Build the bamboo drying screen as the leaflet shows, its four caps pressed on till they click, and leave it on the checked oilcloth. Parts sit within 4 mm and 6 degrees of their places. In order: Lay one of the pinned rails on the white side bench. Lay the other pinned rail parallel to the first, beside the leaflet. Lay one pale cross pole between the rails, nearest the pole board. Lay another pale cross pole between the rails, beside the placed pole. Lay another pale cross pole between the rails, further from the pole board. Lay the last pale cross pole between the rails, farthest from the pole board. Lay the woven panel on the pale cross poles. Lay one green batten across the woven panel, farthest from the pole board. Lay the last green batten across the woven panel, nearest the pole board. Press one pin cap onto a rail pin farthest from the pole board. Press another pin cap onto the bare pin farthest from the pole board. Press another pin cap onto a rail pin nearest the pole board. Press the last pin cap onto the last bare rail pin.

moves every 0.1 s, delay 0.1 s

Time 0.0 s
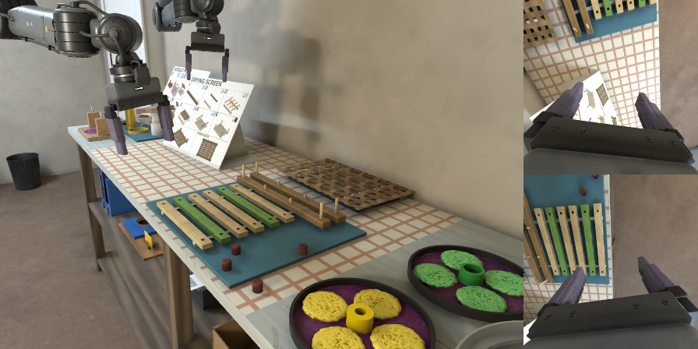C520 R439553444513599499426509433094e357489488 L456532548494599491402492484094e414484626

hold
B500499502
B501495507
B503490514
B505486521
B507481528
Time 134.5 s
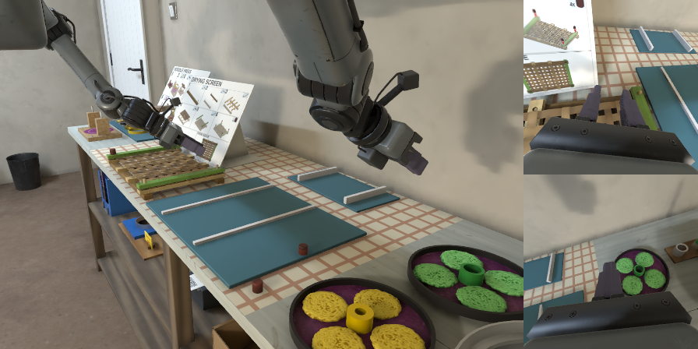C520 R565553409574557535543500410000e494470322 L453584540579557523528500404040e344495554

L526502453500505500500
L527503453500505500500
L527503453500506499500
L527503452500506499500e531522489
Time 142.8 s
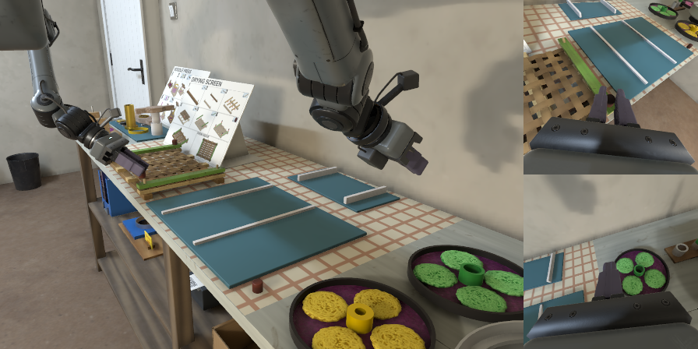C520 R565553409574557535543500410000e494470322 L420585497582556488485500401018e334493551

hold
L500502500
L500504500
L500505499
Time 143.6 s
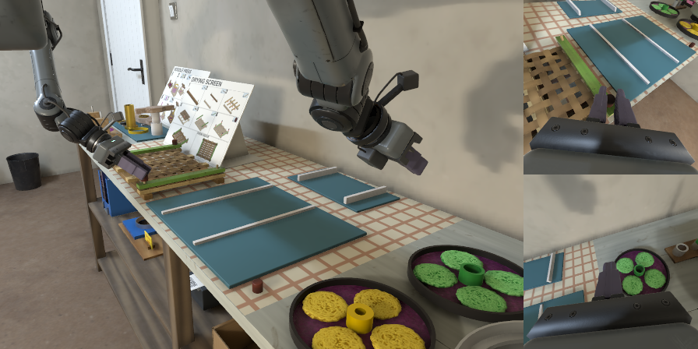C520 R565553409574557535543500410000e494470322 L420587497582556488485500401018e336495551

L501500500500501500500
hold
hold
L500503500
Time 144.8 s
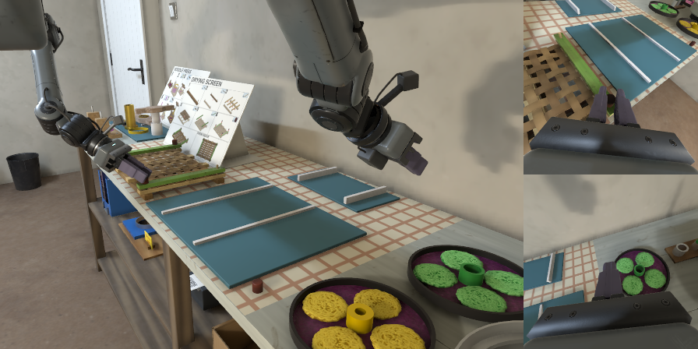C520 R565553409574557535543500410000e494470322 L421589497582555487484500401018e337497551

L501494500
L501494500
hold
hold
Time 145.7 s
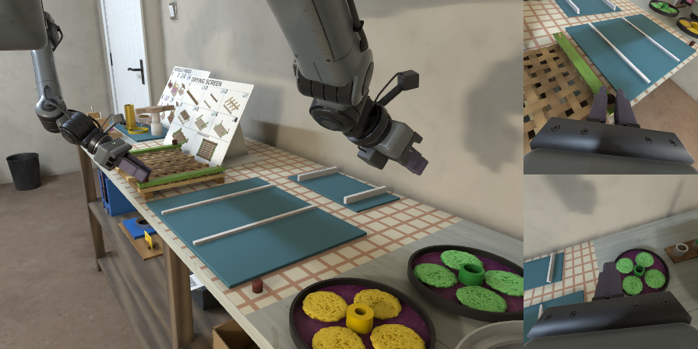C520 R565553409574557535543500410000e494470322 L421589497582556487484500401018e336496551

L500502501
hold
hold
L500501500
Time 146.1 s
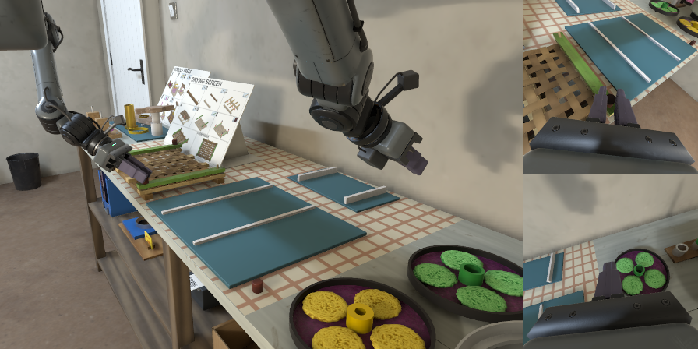C520 R565553409574557535543500410000e494470322 L421589497582556487484500401024e337497551

hold
hold
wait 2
L501490498
L504481495
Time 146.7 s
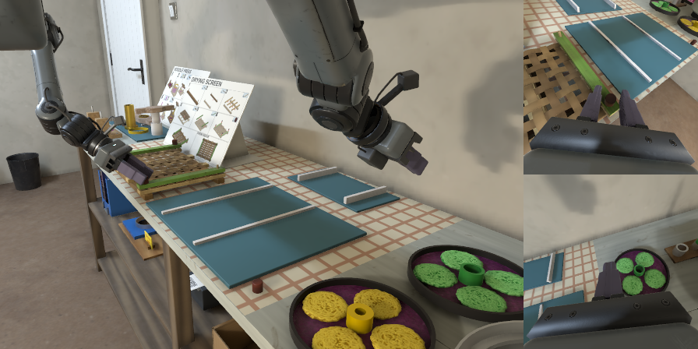C520 R565553409574557536543500410000e494470322 L421589497582556487484500401034e337497551

L513484483500501500500
L522493470500503500500e521517499
L529498460500505500500
L532500457500505500500
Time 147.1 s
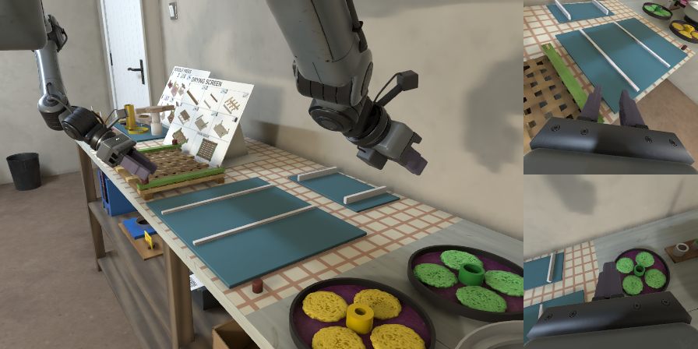C520 R565553409574557535543500410000e494470322 L427584488581556484481500402034e339498551

L531502456500504500500
L531502456500504500506
L532502456500505500500e539528485
L532503457500505500500e540526483
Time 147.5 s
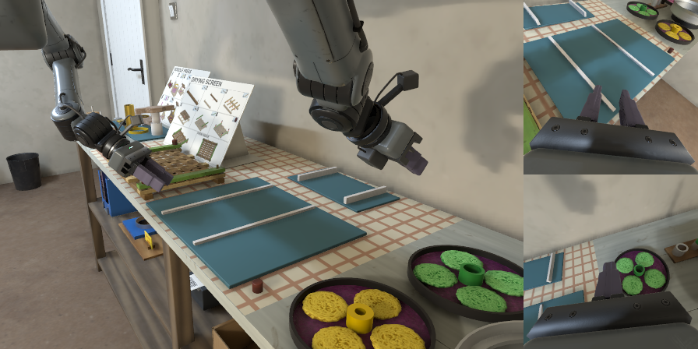C520 R565553409574557535543500410000e494470322 L442584468580556479475500403034e354512546

L532503457500505500500e538524480
L531504456500505500500e537522477
L531504456500505500500e537520475
L531504457500504500500e536518473
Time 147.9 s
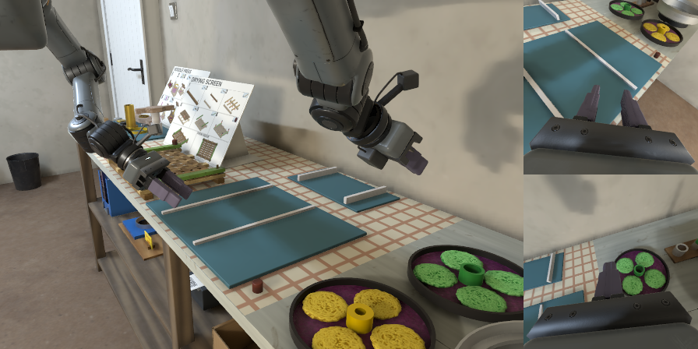C520 R565553409574557535543500410000e494470322 L456586449579556473467500405040e371523538

L531504457500504500500
L531505457500505500500
L531505457500505500500
L531504457500505500500
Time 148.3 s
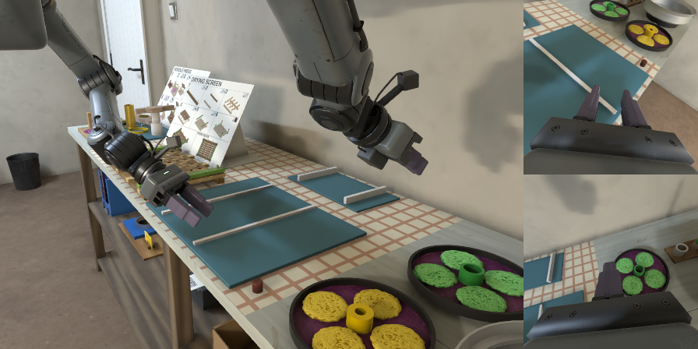C520 R565553409574557535543500410000e494470322 L470588430577556468461500408040e386530525

L531504457500505501500
L531504457500505501500
L531503457500505500500
L530503458500504500500
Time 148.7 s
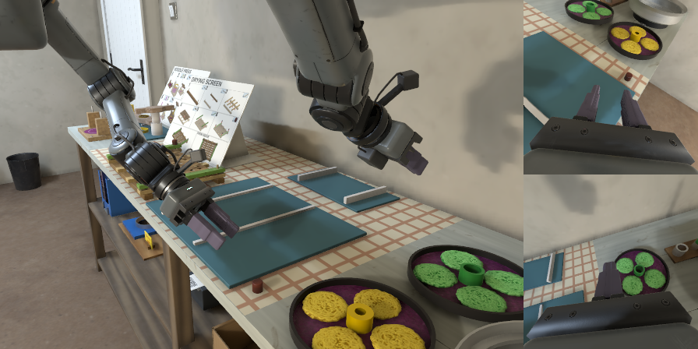C520 R565553409574557535543500410000e494470322 L484590411574556462454500411040e399534509

L526503462500504500500
L522502468500504500500
L517502477500503500500
L512501484
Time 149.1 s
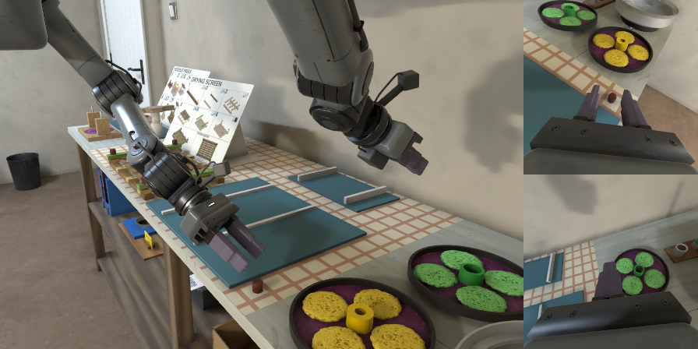C520 R565553409574557535543500410000e494470322 L495591395572556458449500414040e409534493

L506500492500501500500
hold
hold
hold
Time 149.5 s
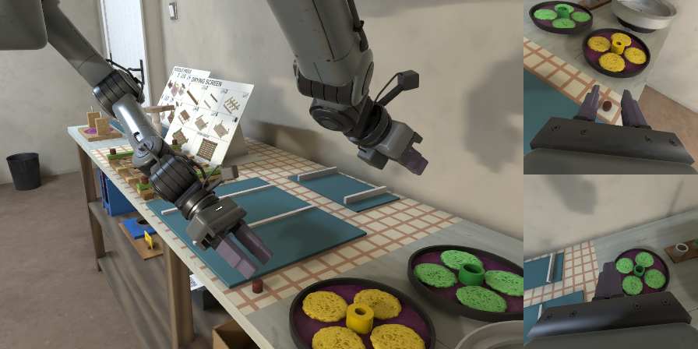C520 R565553409574557536543500410000e494470322 L497592392571556457448500414040e412533488

hold
hold
L500509500
L500517500
L499518499500500501500
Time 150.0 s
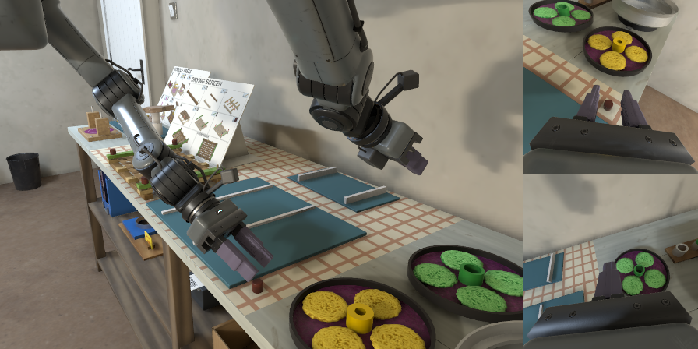C520 R566553409574557536543500410000e494470322 L497594393571556457448500414040e411533488

L500516499
L500510500
hold
L500500500
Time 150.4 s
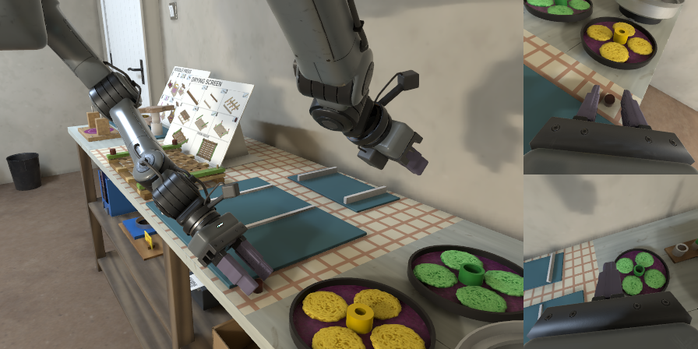C520 R565553409574557535543500410000e494470322 L497600392571556457448500414040e411534485

L500500500500500500460
hold
hold
hold
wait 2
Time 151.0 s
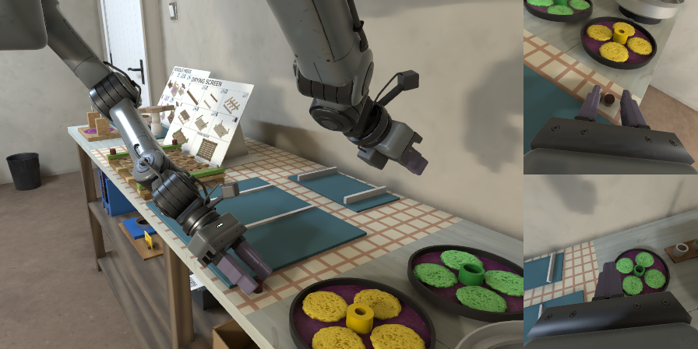C520 R565553409574557536543500410000e494470322 L497600392571556457448500414030e411534485

hold
hold
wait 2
L500490502
L499480506500499500500
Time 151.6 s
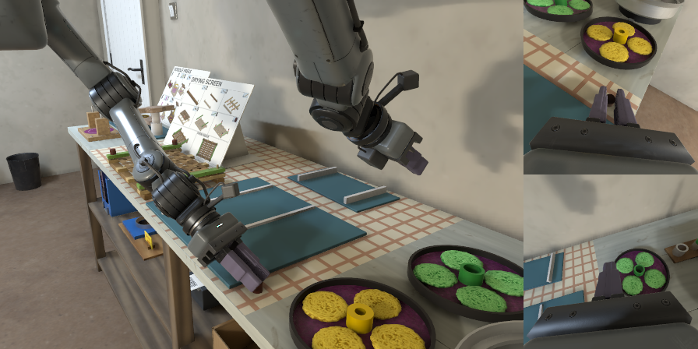C520 R565553409574557535543500410000e494470322 L497600392571556457448500414018e411534485

L494483520500497500500
L489491535500495500500
L486495546500494500500
L485495550500493500500
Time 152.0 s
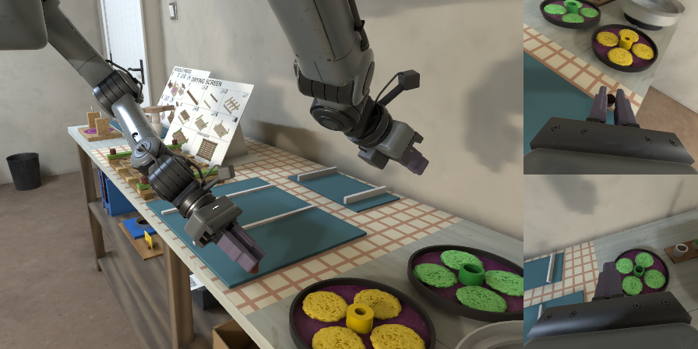C520 R566553409574557536543500410000e494470322 L494593401572557461452500412018e409534495

L485496551500493500500e476499539
L484496551500493500500
L484496551500493500500
L485495551500493499500
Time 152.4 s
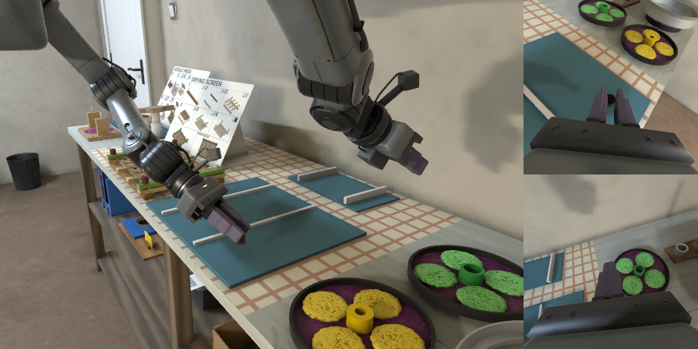C520 R565553409574557536543500410000e494471322 L487591423576557468461500408018e399533512

L485495551500492499500
L484494551500492500500
L484494551500493500500
L485494552500493500500
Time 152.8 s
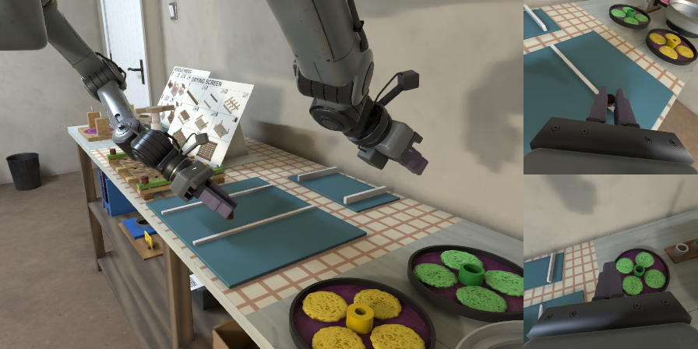C520 R565553409574557536543500410000e494470322 L480588445579556477472500404018e388528527

L485494552500493500500
L484494551500493500500
L484495551500493500500
L484495551500493500500
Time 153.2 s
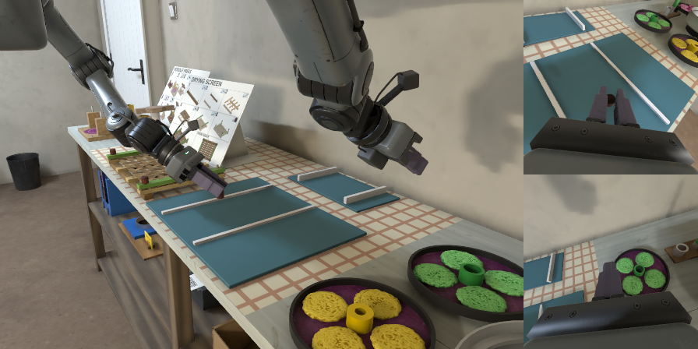C520 R565553409574557536543500410000e494470322 L473586468581557485482500402018e375521539

L485496551500493500500
L484497551500492500500e475478516
L484497551500492499500
L484498552501493500500
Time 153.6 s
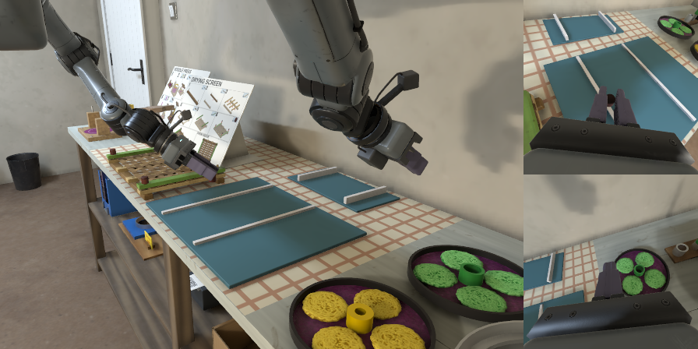C520 R565553409574557536543500410000e494470322 L466584491582557494493500400018e362512547

L484500551500493500500
L484500550500493500500
L485500544500494500500
L488500538500495500500
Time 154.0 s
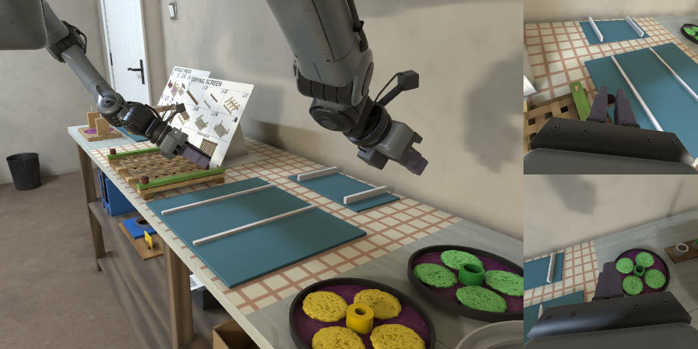C520 R565553409574557536543500410000e494470322 L459583513583556503504500400018e352503552

L491500528500496500500
L494500520500497500500
L497500510
L499500503501499500500
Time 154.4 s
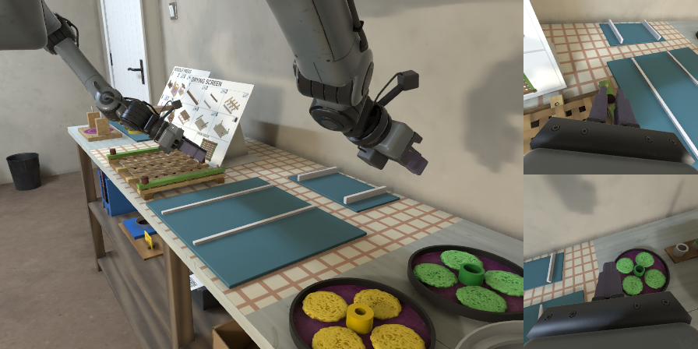C520 R565553409574557536543500410000e494470322 L455583526582556508510499401018e346498553

hold
L501500499500500500500
hold
L501500501
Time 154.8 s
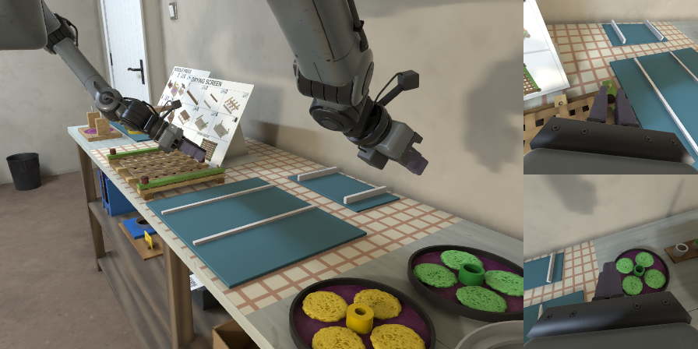C520 R565553409574557535543500410000e494470322 L455583527582556509511500401018e346498553

L508501501
L515502502
L520502502e516504501
L520503502
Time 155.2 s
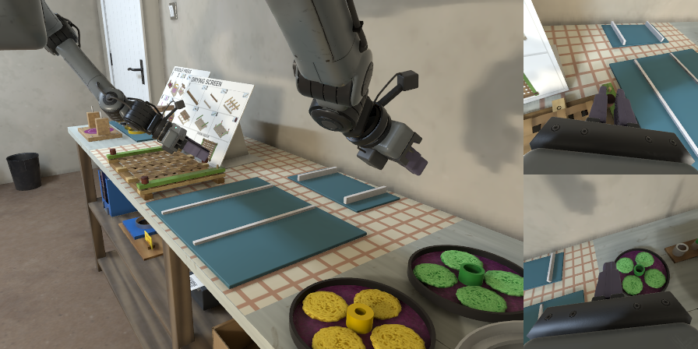C520 R565553409574557535543500410000e494470322 L458584528582556509511500401018e348499553

L518502502500500501500
L513502501
L507501501
hold
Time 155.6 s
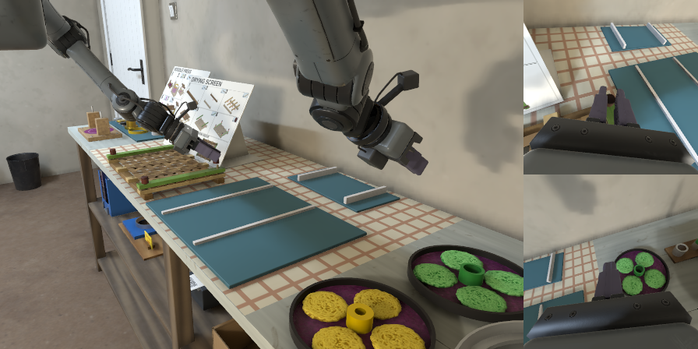C520 R565553409574557535543500410000e494470322 L466585528582557509511500401018e354501553

L500502500
L500504500
L500505500
L499505500
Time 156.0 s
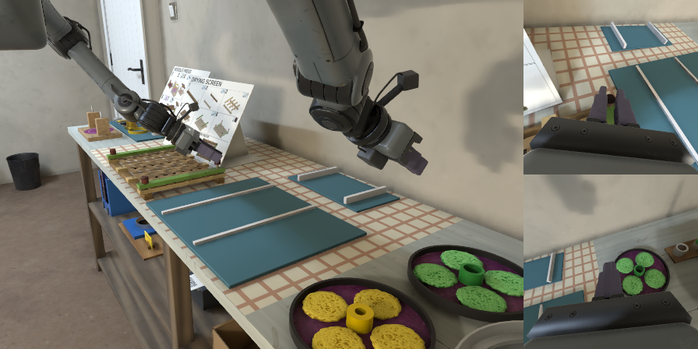C520 R565553409574557536543500410000e494470322 L466586529582557509511500401018e355501553

hold
hold
L501500500
hold
L500500500
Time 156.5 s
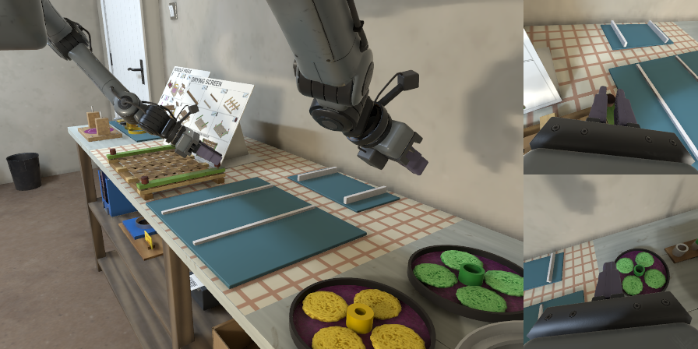C520 R565553409574557535543500410000e494470322 L466587529582557509511500401018e355502552

L500504500
L500508500
L500509500
L500509500
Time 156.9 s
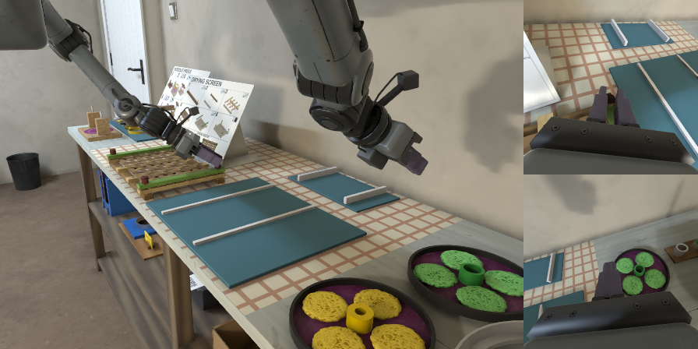C520 R565553409574557536543500410000e494470322 L466588529582556509511500401018e356503552

L499509500
hold
L499505500
L499501500
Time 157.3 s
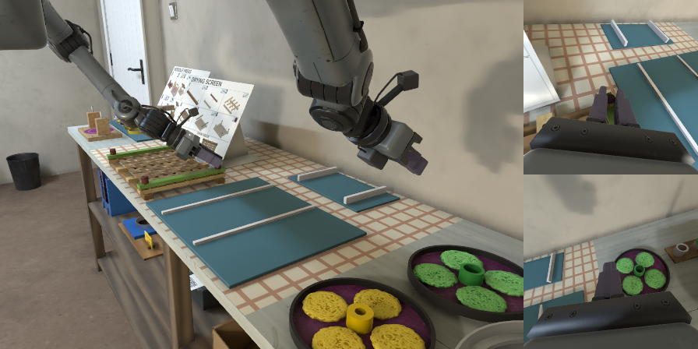C520 R565553409574557536543500410000e494470322 L466589529583556509511500401018e356504552

L499498500
L500496500
L500495500
hold
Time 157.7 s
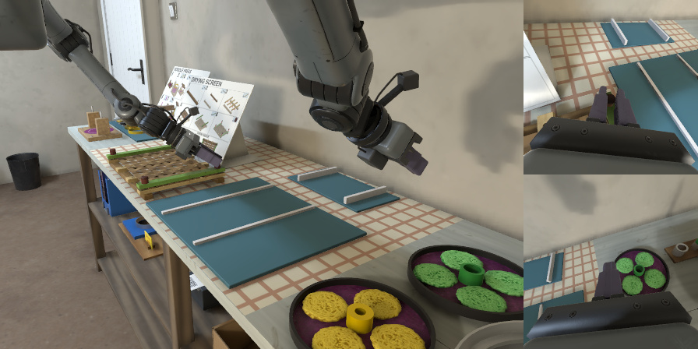C520 R565553409574557535543500410000e494470322 L466588528582557509511500401018e356503552

hold
hold
L501502500
L501505500500500500517
L501504499
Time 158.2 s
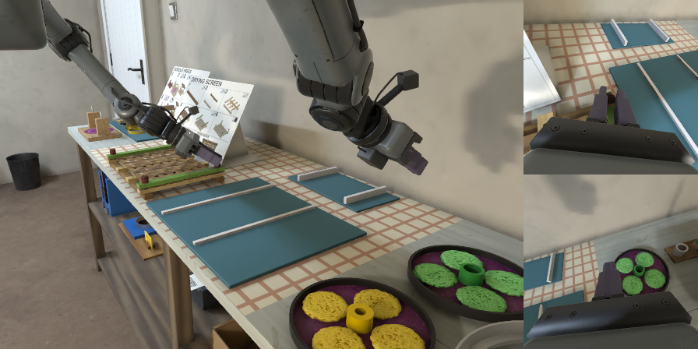C520 R565553409574557536543500410000e494470322 L466588529582557509511500401018e356503552

hold
hold
hold
hold
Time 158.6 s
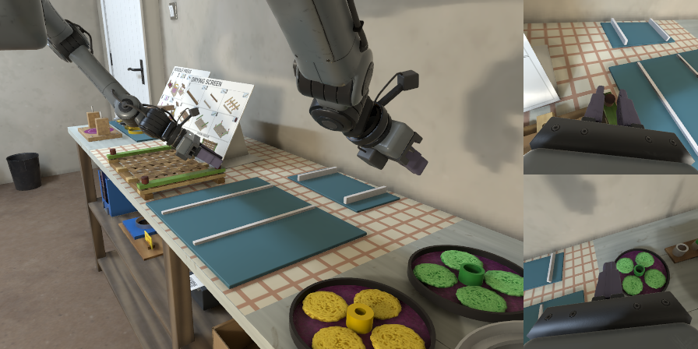C520 R565553409574557536543500410000e494470322 L466589528582557509511500401033e356503552

hold
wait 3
L499500501
hold
hold
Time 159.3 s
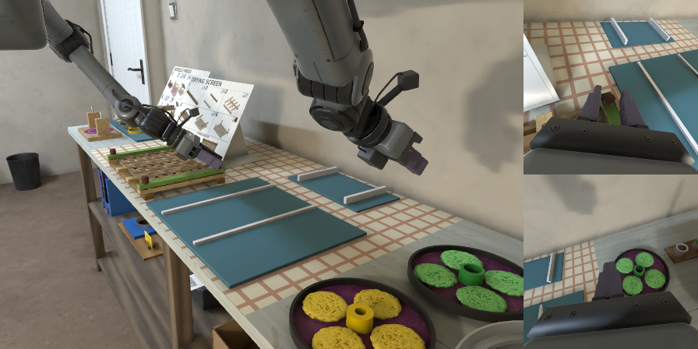C520 R565553409574557535543500410000e494470322 L466589528582557509511500401035e356503552

hold
L500491500
L499481500
L493474500
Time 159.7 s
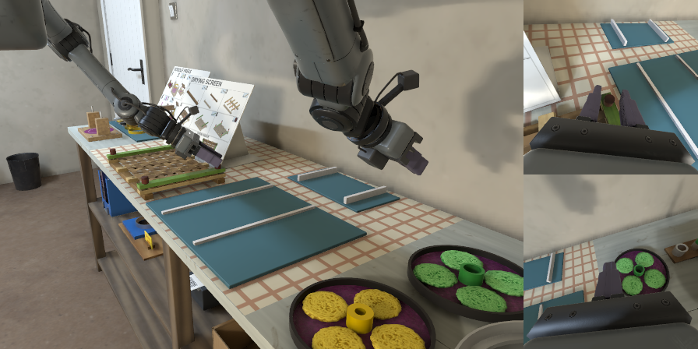C520 R565553409574557535543500410000e494470322 L466587528582557509511500401035e355503552

L486471498
L477470497
L473470497
L474474497
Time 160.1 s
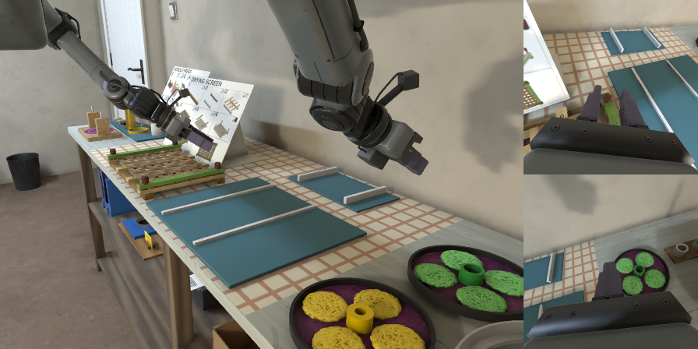C520 R566553409574557536543500410000e494470322 L458574528582557509511500401035e347495554

L478478498
L484484498
L489489498
L494494499
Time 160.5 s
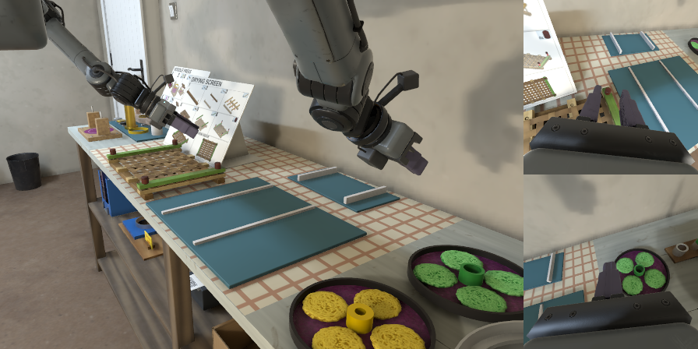C520 R565553409574557536543500410000e494470322 L450565527582557509511500401035e337486555

hold
hold
hold
hold
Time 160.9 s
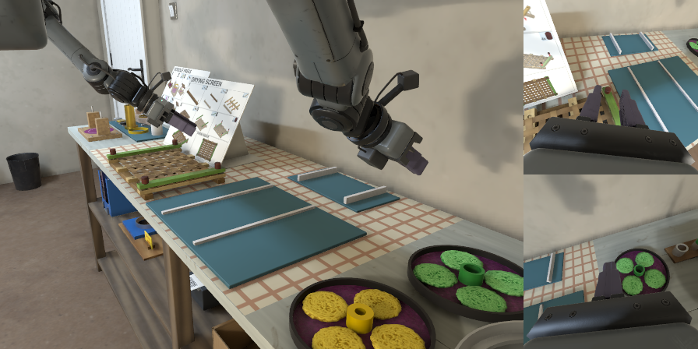C520 R565553409574557535543500410000e494470322 L449564527582557509511500401035e335485554

hold
hold
hold
hold
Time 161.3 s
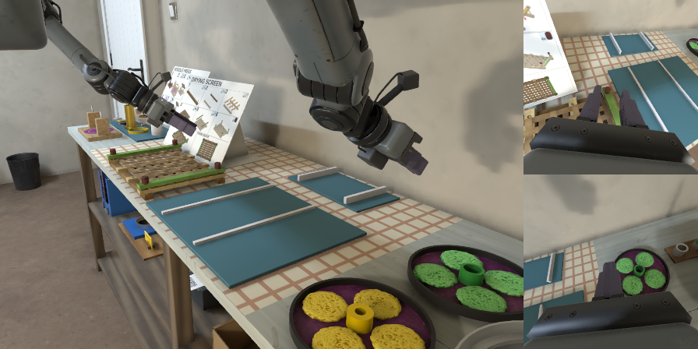C520 R565553409574557535543500410000e494470322 L449564527582557509511500401035e335485554

hold
hold
hold
hold
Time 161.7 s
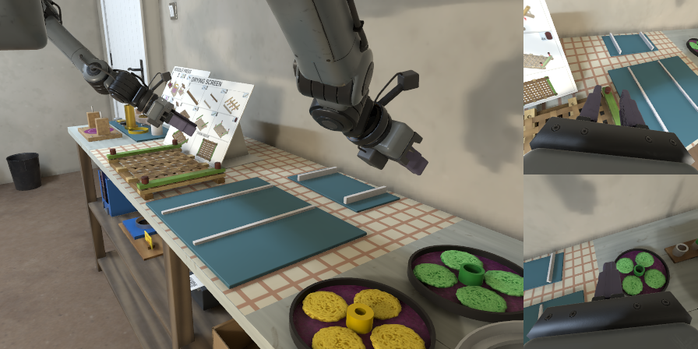C520 R565553409574557535543500410000e494470322 L449564527582557509511500401035e335485554

done
